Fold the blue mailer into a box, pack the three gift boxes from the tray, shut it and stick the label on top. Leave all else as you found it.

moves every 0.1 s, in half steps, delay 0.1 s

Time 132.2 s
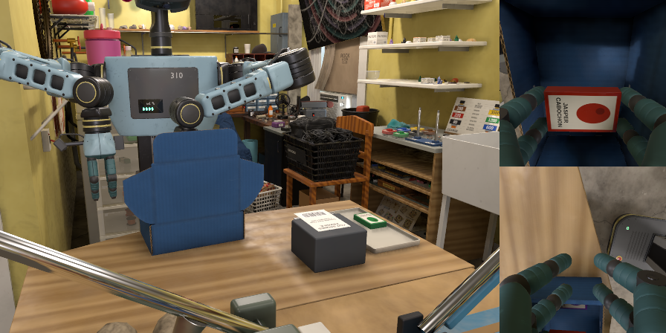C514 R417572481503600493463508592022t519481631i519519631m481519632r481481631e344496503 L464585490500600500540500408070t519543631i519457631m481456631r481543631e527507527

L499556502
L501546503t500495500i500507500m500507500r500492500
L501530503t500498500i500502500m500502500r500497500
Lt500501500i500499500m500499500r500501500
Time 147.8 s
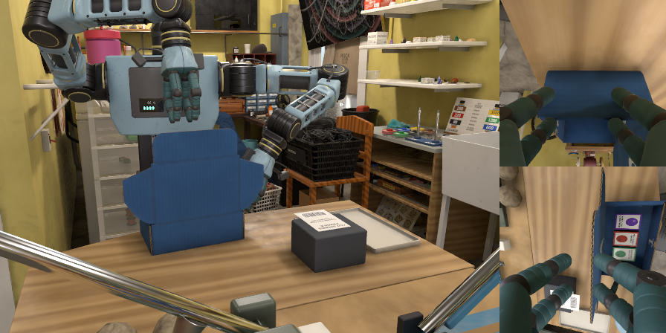C514 R466527470508598481461521590022t519481631i519519631m481519632r481481631e387479501 L492585507446580476540499408056t519536631i519464631m481464631r481536631e562517580

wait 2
R497520501t500502499i500497499m500496499r500503499
R497540503t500507498i500490497m500489497r500510497
R496554505t500503500i500496499m500495499r500504499 Lm500499502
R496554505t500506498i500490497m500490496r500510497
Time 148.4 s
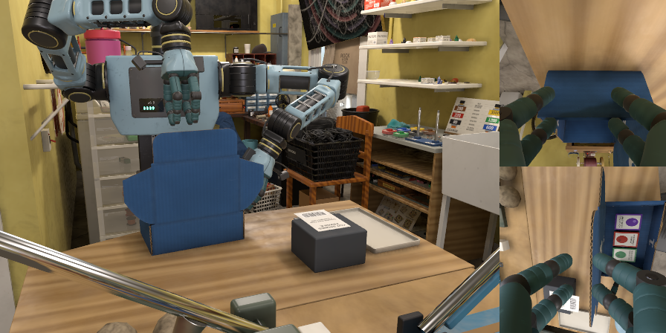C514 R466531470508598480461521590013t519485630i519515630m481514630r481485630e387481500 L492585507446580476540499408056t519536631i519464631m481464631r481536631e562517580

R495540502t500503501i500498501m500497501r500502501
Rr500502501
R497508501t500502501i500499502r500501502
Rt500504501i500497501m500497501r500503501
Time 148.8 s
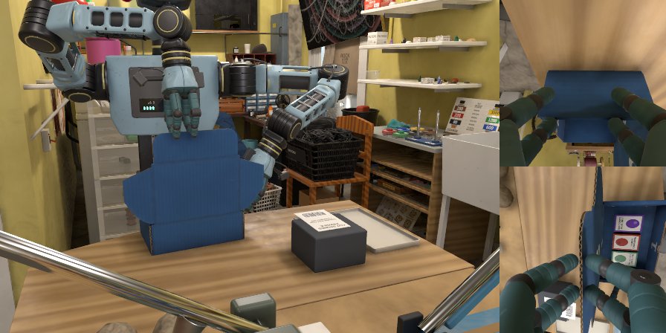C514 R465537471508598480461521590006t519488631i519511630m481509630r481489630e386482499 L492585507446580476540500408056t519536631i519464631m481464631r481536631e562517580

Rt500505500m500496500r500504500
Rt500505500i500495500m500495500r500505500
Rt500501500i500497500m500499500r500501500
Rt500506497i500491496m500490495r500509496
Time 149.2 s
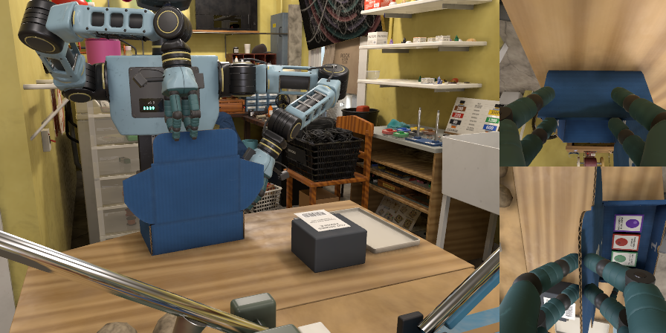C514 R465537471508598481461521590001t519492632i519508632m481508632r481491632e386482499 L492585507446580476540500408056t519536631i519464631m481464631r481536631e562517580

Rt500512494i500483491m500482490r500517491
Rt500515491i500478487m500477486r500522487
Rt500514492m500478487r500521488 Lm500499501
R496500500496500498500i500480489m500479488
R487504518476502489500t500514493
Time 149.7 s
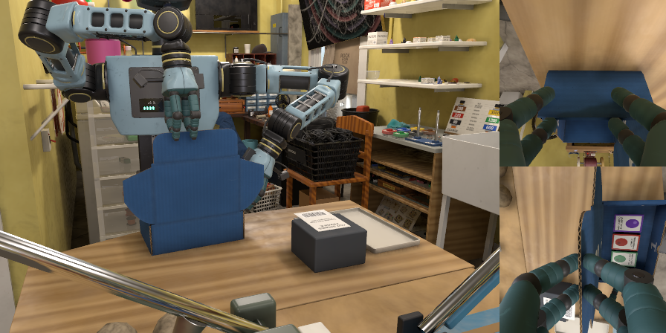C514 R465537471508598481461521590000t519493630i519506630m481506631r481493631e386482499 L492585507446580476540500408056t519536631i519464631m481464631r481536631e562517580

R478510538452502480500
R471520553434500472500
R470534557428500469500
R472550551427498467500
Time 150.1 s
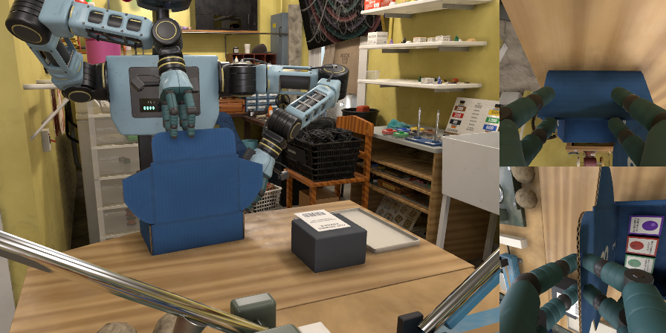C514 R463538476518587455465549580000t519492631i519506630m481506630r481492631e379477502 L492585507446580476540499408056t519536631i519464631m481464631r481536631e562517580

R476566544431498468500t500511495i500486493m500485493r500516492
R483572532448498474500t500504498i500496498m500496498r500506497e550496505 Lr500497500
R490566517466498482500t500499500i500502500m500502500r500499500 Lm500496501r500496500
R494546508483500490500t500496501i500503500m500503500r500497501 Lm500496501r500496500
